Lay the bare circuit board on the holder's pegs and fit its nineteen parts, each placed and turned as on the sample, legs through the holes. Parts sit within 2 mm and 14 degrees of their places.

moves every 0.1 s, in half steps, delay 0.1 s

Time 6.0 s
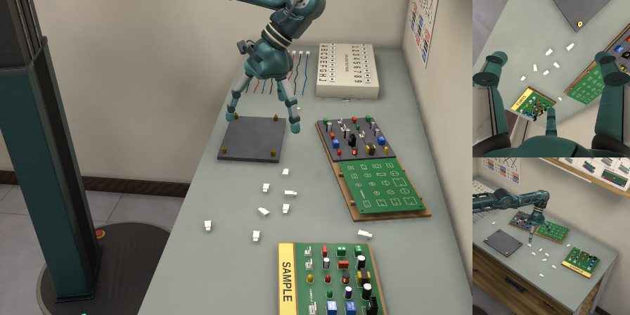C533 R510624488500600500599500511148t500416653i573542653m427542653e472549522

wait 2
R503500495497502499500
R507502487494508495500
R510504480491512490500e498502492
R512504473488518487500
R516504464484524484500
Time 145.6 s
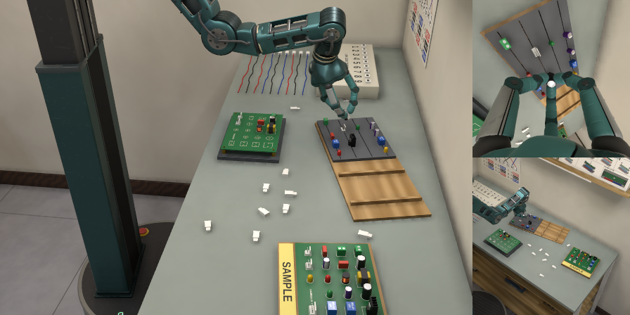C533 R562652538542590486559461430011t500486652i511507652m489507652e485600548

R502494499484466490500
R502494499484464490500
R498496501485464492500
R496496502486464493500
R496496502486466493500
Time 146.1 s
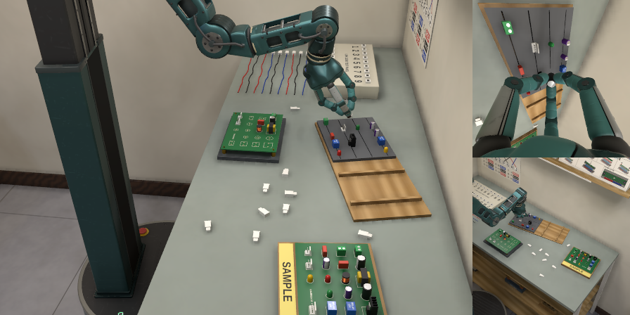C533 R562650538554583490575447460011t500486652i511507652m489507652e480603550

R493496503485464496500
R491496504485464496500
R489496505486464498500
R488498503486464498500
R486498504484464499500
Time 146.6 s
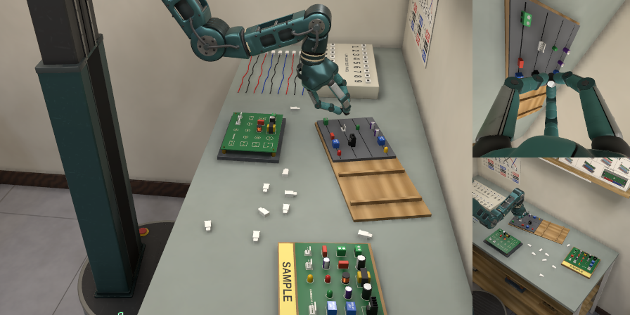C533 R560649539559581497580441490011t500486652i511507652m489507652e478605551

R484498503485464500500
R480500505486464502500
R478500504486464502500
R476500505484464503500
R473502504485464505500
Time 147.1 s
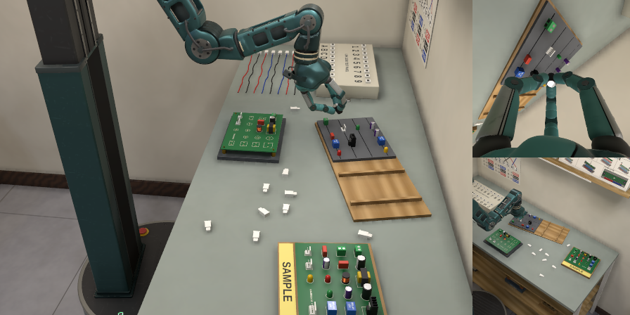C533 R555649541557582506578444527011t500486652i511507652m489507652e473608553

R472502502485464507500
R471502500485464507500
R467504500485466509500
R466504498485466509500
R463504497485466511500
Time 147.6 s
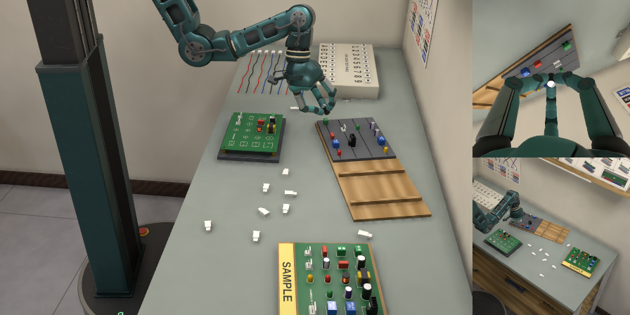C533 R548650541549586511570453555011t500486652i511507652m489507652e469610554

R461502496484466514500
R459502497484466514500
R458502495485466516500
R456502492485468516500
R453502489486468517500
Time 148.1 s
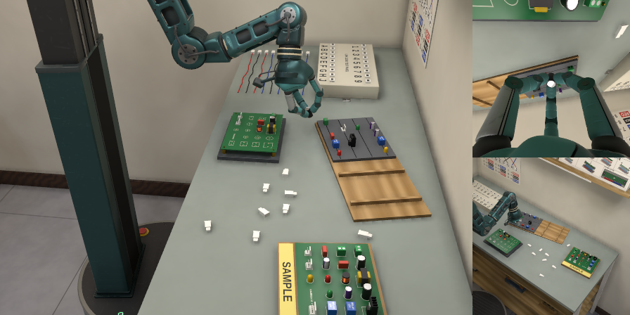C533 R537650540535593512553470579011t500486652i511507652m489507652e464612555

R451502490486468517500i485490491m515490491
R450500488485468520500
R448500487485470520500
R447500485486472522500
R449502484486472522500
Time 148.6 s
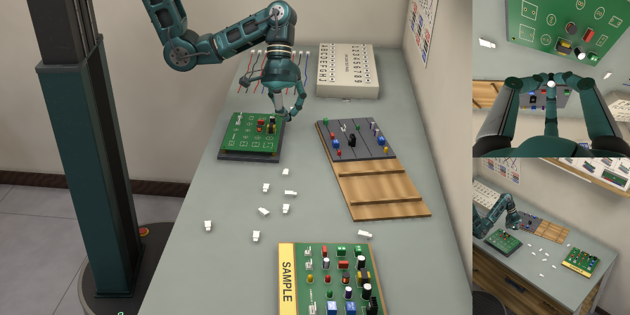C533 R523651536516599507533488594011t500486652i511507652m489507652e459614557

R453502484488474521500
R462512489491482518500
R475530494494490511500
R488540497
R497538499
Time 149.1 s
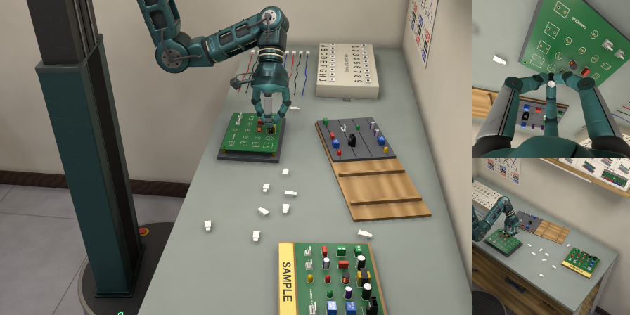C533 R513656533500600500517500598011t500486652i511507652m488507652e452615558

R500526500500500500500
hold
R500502500
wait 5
R500500500500498500500
R500502500
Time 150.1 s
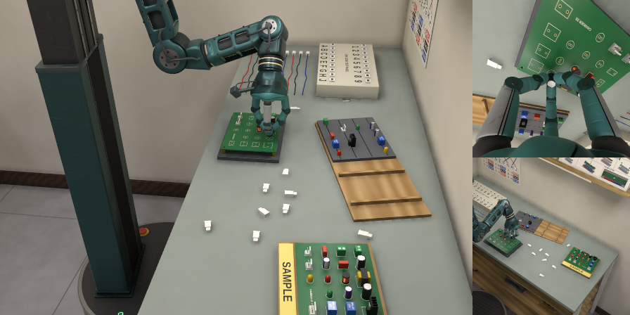C533 R513659533500600500517500598011t500486652i511507652m488507652e452615558

R500506500500498500500
R500508500
R500508500
hold
R500504500
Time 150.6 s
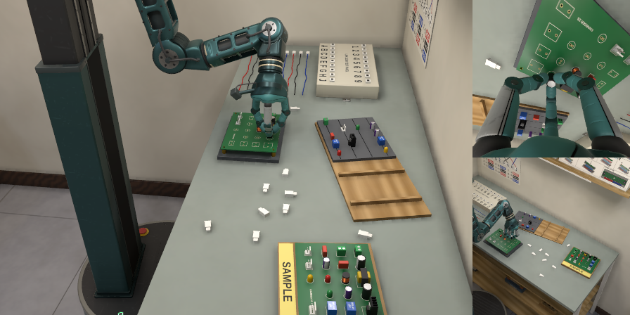C533 R513661533500600500516500599011t500486652i511507652m488507652e451615558

R500506500i485490491m515490491
R500506500i485490491m515490491
Ri485490491m515490491
Ri485490491m515490491
Ri485490491m515490491
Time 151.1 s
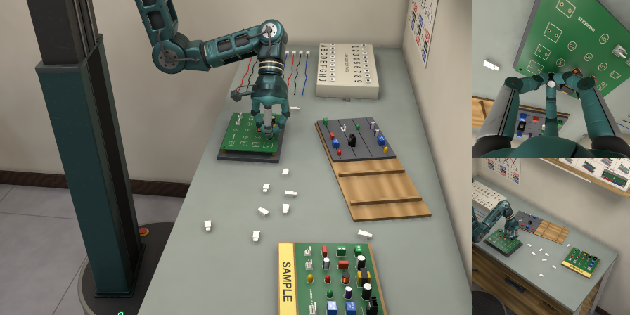C533 R513662533500600500516500599011t500486652i511507652m488507652e451615558

Ri485490491m515490491
Rt500506497i492495496m508495496
Rt500499500i499500500m501500500
Ri501500500m499500500
Rt500499500i501501500m499501500
Rt500498499i502501499m498501499
Rt500498500
Rt500498500
Rt500499500i502501500m498501500
hold
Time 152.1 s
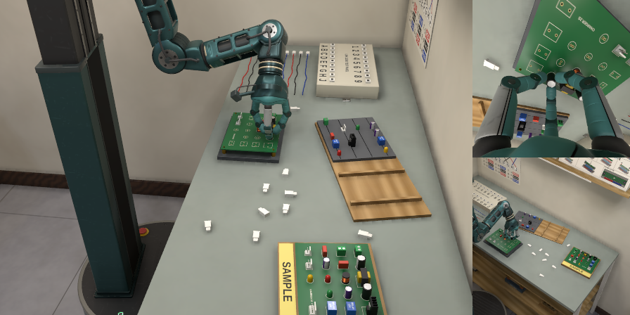C533 R513662533500600500516500599019t500482652i515509652m485509652e451615558

hold
Rt500500501
hold
R500498500t500498501i502501501m498501501
R500494500t500498500
R500486500t500497500i503502501m497502501
R500480500i502501500m498501500
R500474500t500502499i498499499m502499499
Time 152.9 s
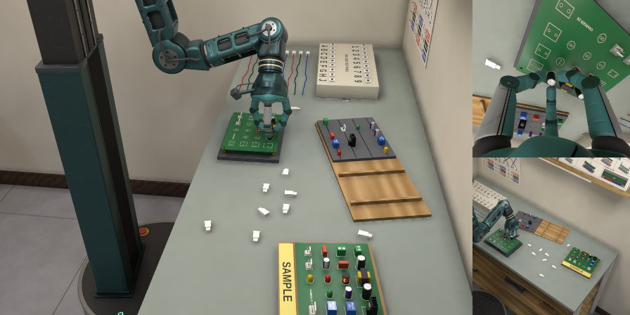C533 R513660533500600500516500599025t500479653i518510653m482510653e451615558

R504466498500502500500t500506498i493496497m508496497
R519466493499508498500t500502500i498499500m502499500
R539474484497518495500t500501500i498499499m502499499
R558486477498526492500t500505498i493496497m506496497
R569494472500530491500t500499500i500500501m500500501
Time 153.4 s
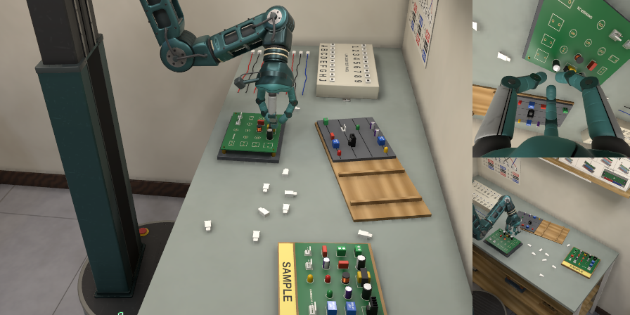C533 R520652530503600499527500596015t500483652i513508651m487508651e460613556

R577500471499534489500t500504498i495497498m505497498
R579504470499534489500t500498502i503502502m497502502
R577506471499534487500t500501500i498499499m502499499
R576508469499534487500t500505498i493496496m507496496
R574510470501534488500t500501500i500500501m500500501
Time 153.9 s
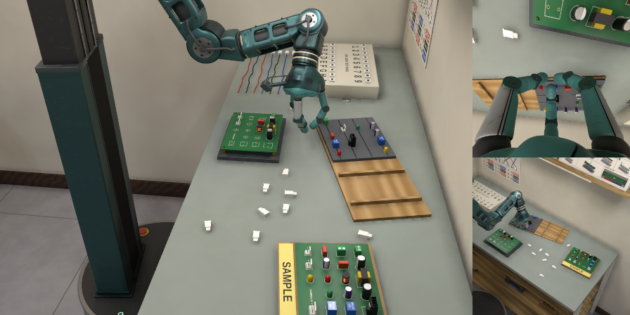C533 R538653523511599497552497586012t500485651i511507651m489507651e475607553

R571512472501532488500t500504498i496498498m504498498
R563514475501528488500t500496502i506503503m494503503
R556512478502524490500t500497502
R539508484506534493500i505503503m495503503
R519504493510554493500
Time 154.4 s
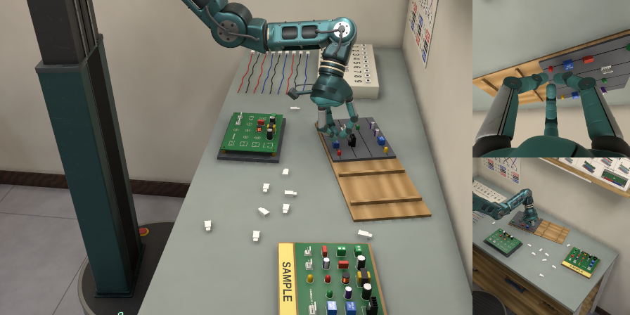C533 R555656517519598494572490569013t500485652i512507651m488507651e491595547

R504502498515576493500
R497500499517590494500
R499498498520598495500
R499498498522602494500
R500498500522602494500
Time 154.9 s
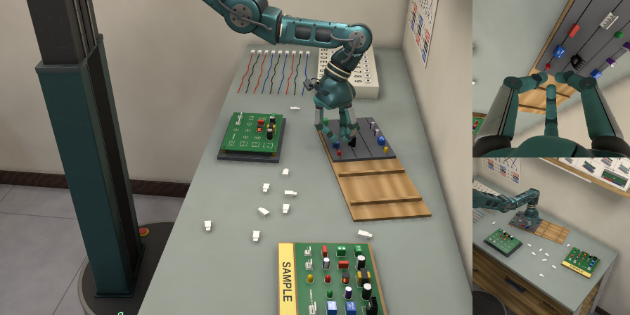C533 R556657516520598494598480502015t500484653i514508653m486508653e500584540

R500500500522602494500
R500500500522600494500
R497500499521600493500
R497500499521602493500
R498500501522602494500
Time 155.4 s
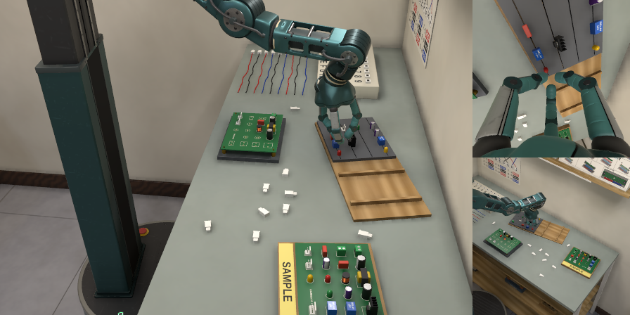C533 R556657516520598493552484416015t500484653i514508653m486508653e494587532

R500500500522602494500
R500500500521602493500
R498500501521596493500
R498500501519586493500
R498502501513562500500
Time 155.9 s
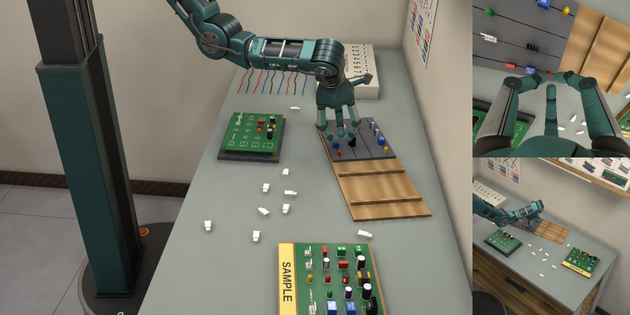C533 R556657516520598494475499403015t500484653i514508653m486508653e483597534

R501504502509532509500
R503506501506508517500
R504508498505500520500
R502508499506498517500
R502506499505500515500
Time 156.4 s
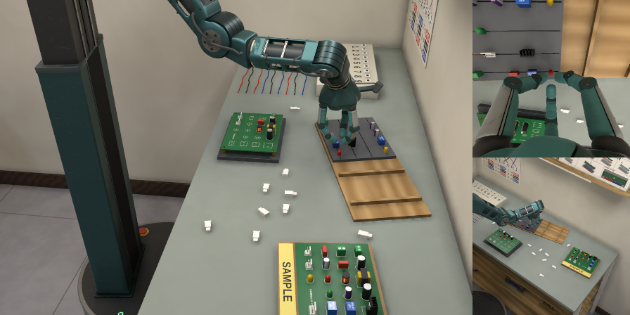C533 R556658516508600497455501411015t500484653i514508653m486508653e484596533

R500506500503500512500
R500506500502500508500
R500508500
R500504500501500502500
hold
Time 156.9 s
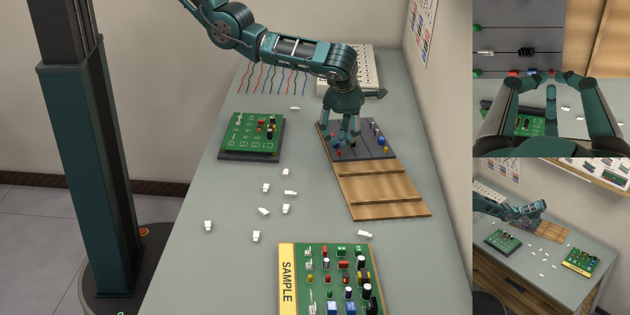C533 R556660516500600500455500411015t500484653i514508653m486508653e491590531

hold
hold
R499512498
R500526496
R501532497
R502528499
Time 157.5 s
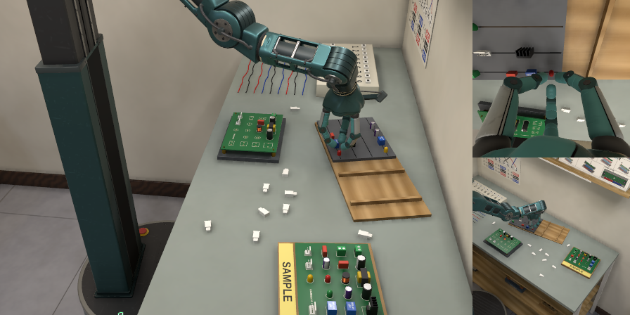C533 R556662516500600500455500411015t500484653i514508653m486508653e491589530

R500520500
R500514500
R500506500
hold
hold
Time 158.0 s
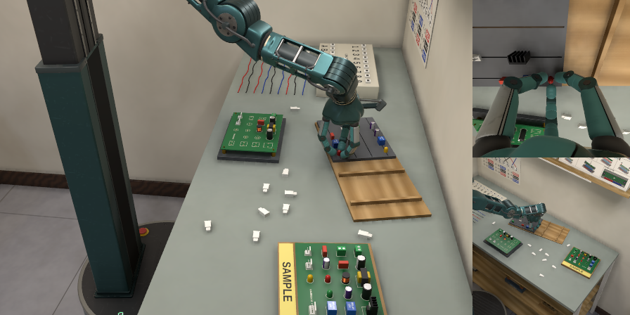C533 R556667516500600500455500411015t500484653i514508653m486508653e494586529

Rt500503500i497498500m503498500
Rt500505500i495497500m505497500
Rt500505500
Rt500505500i495497500m505497500
Rt500502499i496498498m504498498
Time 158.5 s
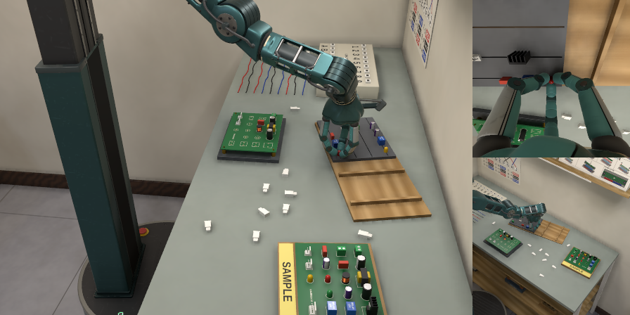C533 R556667516500600500455500411008t500488653i510506653m490506653e494586529

Rt500507496i490494494m510494494
Rt500512493i485491489m516491489
Rt500513493i484491489m517490489
R500498500m516491489
R500482500
R498464501
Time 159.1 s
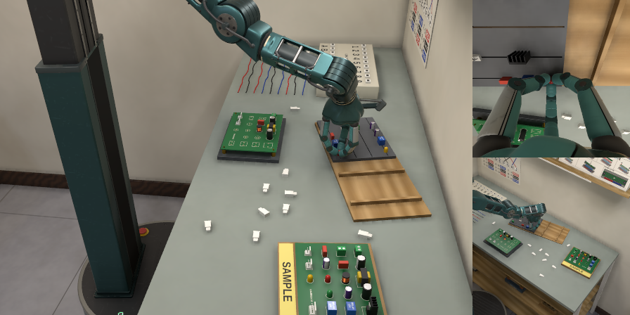C533 R556667516500600500455500411004t500489652i509505652m491505652e493586529

R491446504m515491490
R476438511500502500500
R452446525500506500500
R430460535500508500500
R414474542501510502500
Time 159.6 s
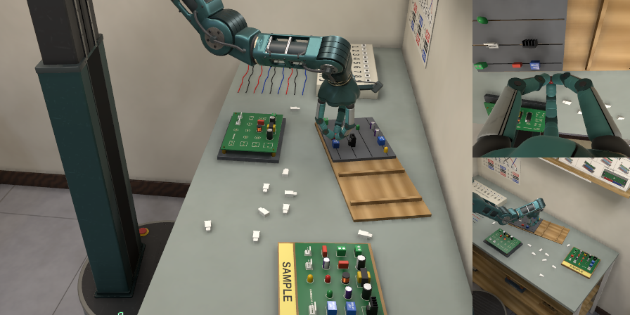C533 R551655518500600500454500411004t500489652i509505652m491505652e484596533

R408482545501510502500
R404490549501510502500
R404492549501510502500
R404496549501512502500
R406500548500512500500
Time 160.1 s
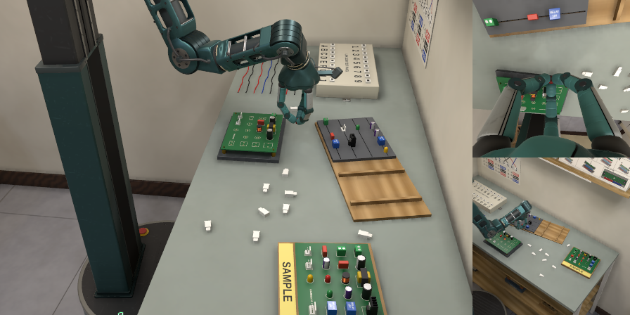C533 R526650531500600500445500416004t500489652i509505652m491505652e458613547

R407504547500510500500
R408506545501510502500
R417512541501510502500
R430520535501508502500
R456534523
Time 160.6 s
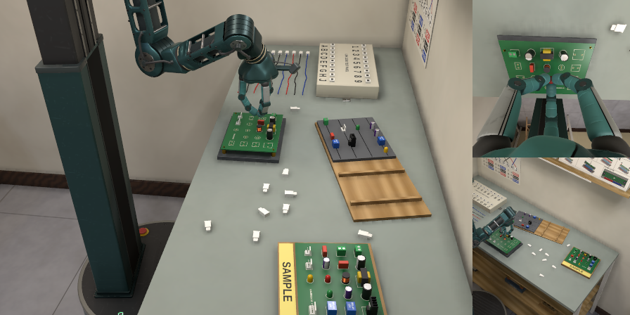C533 R503651542501600500437500422004t500489652i509505652m491505652e435617559

R482546508500502500500
R496544502
R502534499
R500520500
R500508500
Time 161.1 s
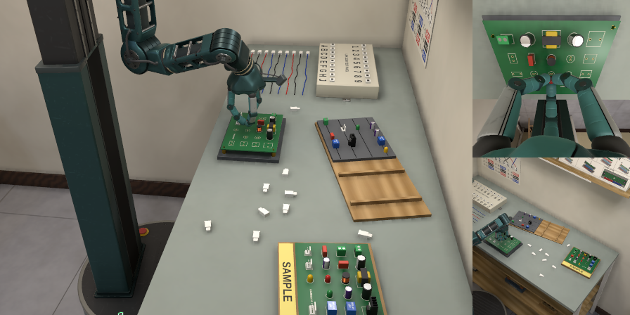C533 R499660544500600500436500423004t500489652i509505652m491505652e431617562

hold
hold
hold
R500502500
R500504500
R500508500t500513493i486491490m514490490
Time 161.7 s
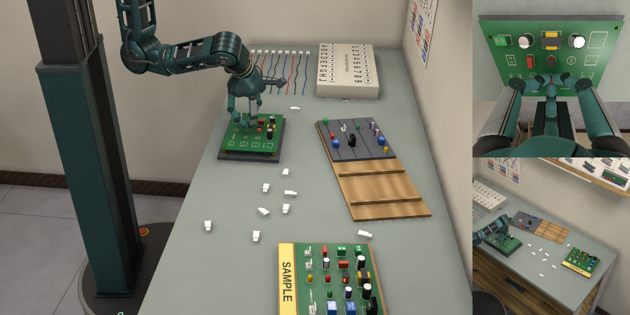C533 R499662544500600500436500423004t500489652i509505652m491505652e431617562

R500508500i486490490m514490490
Ri486490490m514490490
R500504500i486490491m514490490
R500506500i486490491m514490490
R500506500i486490491m515490490
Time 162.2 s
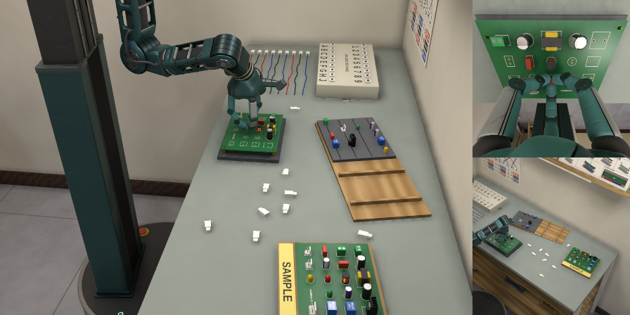C533 R499663544500600500436500423004t500489652i509505652m491505652e430617562

Ri486490490m514490490
Ri486490490m514490490
Ri486490490m514490490
Ri486490490m514490490
Rt500508496i491494495m509494495
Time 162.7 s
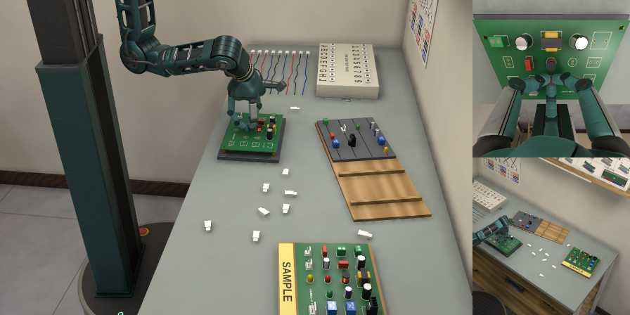C533 R499664544500600500436500423004t500489652i509505652m491505652e430617562

Rt500501499i498499499m502499499
Rt500499500i501500500m499500500
Rt500498500i501501500m499501500
Rt500498500i501501500m499501500
Rt500498500i502501500m498501500
Rt500498500
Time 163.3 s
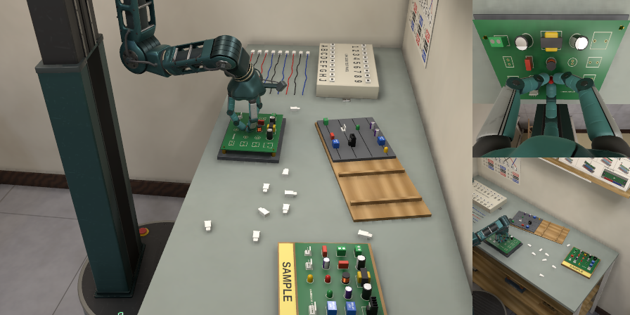C533 R499664544500600500436500423009t500487652i511506653m489506653e430617562

Rt500499500
Ri501501500m499501500
Rm499501500
Rt500499500i501501500
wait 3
R500498500t500499500i502501500m498501500
R500494500
R500488500t500497500i503501500m497502500
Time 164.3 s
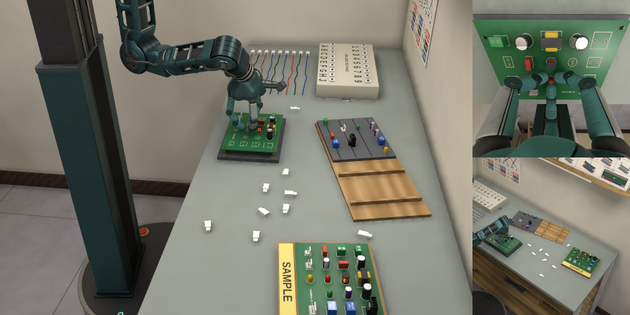C533 R499664544500600500436500423015t500484652i514508653m487508653e430617562

R500482500m498501500
R500474500
R500464500
R511460499500504500500t500501500i499499500m501499500
R540464501501514502500t500505498i494496497m506496497
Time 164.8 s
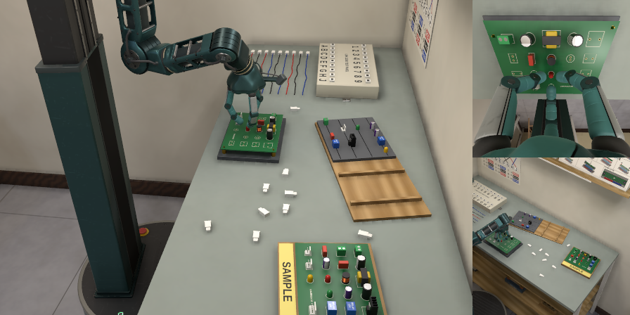C533 R499657544500600500436500423021t500481652i516509653m484509653e432617561

R570472503501524502500t500501500i499500500m501499500
R592482504500532500500t500504498i494496497m506496497
R603490503500536500500t500499501i501501501m499501501
R605494504500538500500t500501500i498499499m502499499
R605498504499538498500t500505498i493496497m507496497
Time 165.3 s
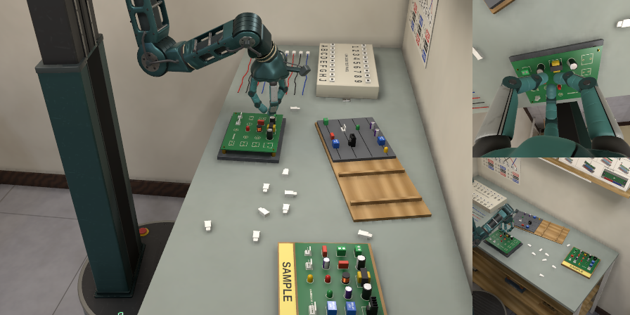C533 R516652545499600500421500438011t500485651i511507651m489506651e444616556

R605502504499538498500t500500501i502501501m498501501
R605504504499538498500
R605506502499538498500
R600510502499536498500
R592514504499534498500
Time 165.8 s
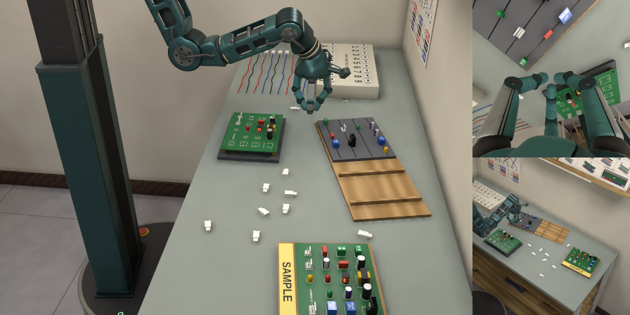C533 R543652546499600500405499468014t500485652i513507652m487507652e465611553

R579518503499528498500
R563522502499524498500
R544526499499518498500
R526526499
R511522499499504498500
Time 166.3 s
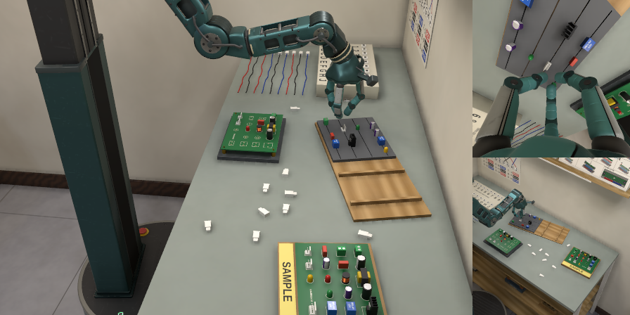C533 R562657547499600500400499492015t500484653i514508652m486508652e480604554

hold
R498504501
hold
hold
hold
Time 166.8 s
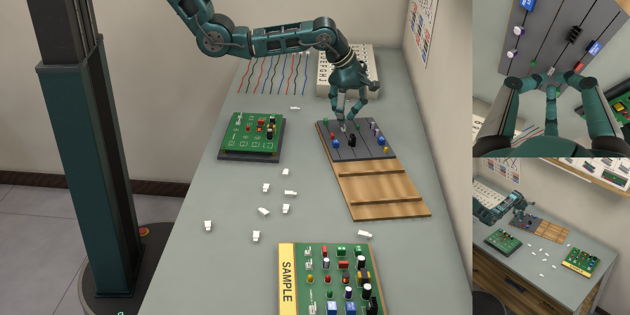C533 R564660547500600500400500493015t500484653i514508652m486508652e481604554

R502512499
R502526499
R500530500
R500528500
R500520500
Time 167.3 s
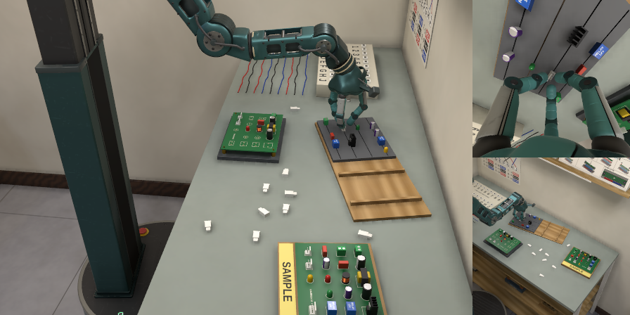C533 R564664547500600500400500493015t500484653i514508652m486508652e481603554

R500514500
R500506500
hold
hold
Rt500505500i496498501m504498501
hold
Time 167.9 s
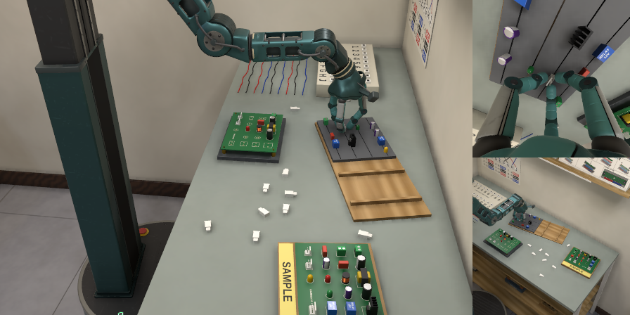C533 R564667547500600500400500493015t500484653i514508652m486508652e481603554

Rt500506500i496498500m504498500
Rt500501499i494497499m506497499
Rt500504498i495497497m505497497
Rt500507496i491495495m509495495
Rt500511495i489494493m511494493
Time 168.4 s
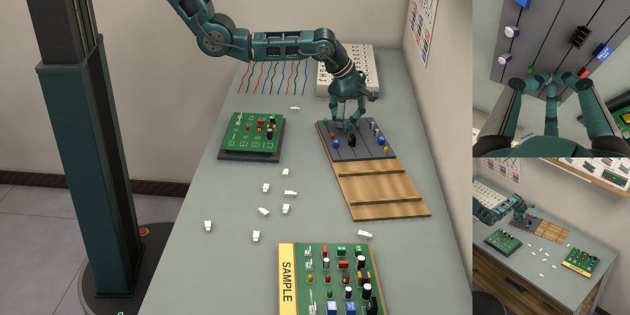C533 R564667547500600500400500493009t500487653i511506653m489506654e481603554

hold
Rt500510495
hold
hold
R502482499t500513493i486491491m515491491
R500460500t500514493i484490490m516490490
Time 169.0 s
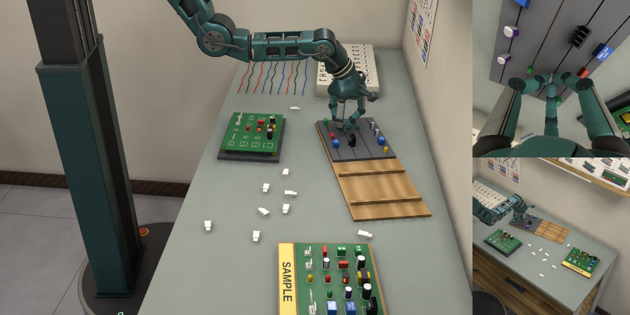C533 R564667547500600500400500493007t500488653i510506653m490506653e481603554

R500434500i484490490
R488426499501500502500t500514493m516490490
R455438488501504502500i484490490
R417462479502508504500i484490490m516490490
R395480474502510504500i484490490m516490490
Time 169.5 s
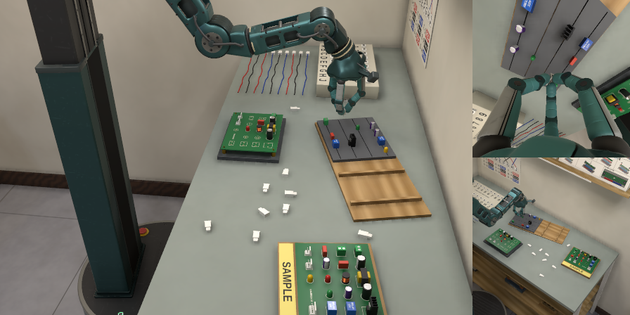C533 R561652546500600500400500494007t500489652i510506653m490506653e478605554

R391488474500510504500
R389494474500510504500
R391498474501510506500
R391500474501510506500
R390502472501510506500
